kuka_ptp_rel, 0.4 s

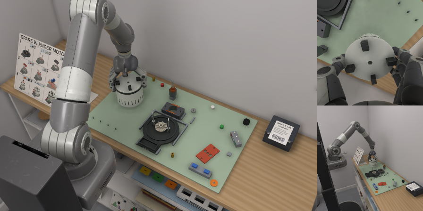R joints -13 46 2 95 -14 46 -110, 627 145 124, 0 0 -100, -41 91 0, 123, tips 0 -74 175, 30 66 178, 0 72 178, -30 65 178. Torso joints 933. Base. Camera -338 -505 1197, 61 31 -73, 43 -90 -2

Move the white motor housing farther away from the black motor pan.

PTP_REL {A1 -0.32, A2 0.78, A3 -0.09, A4 -0.35, A5 0.20, A6 -0.51, A7 0.35}
GRIP(108.4)
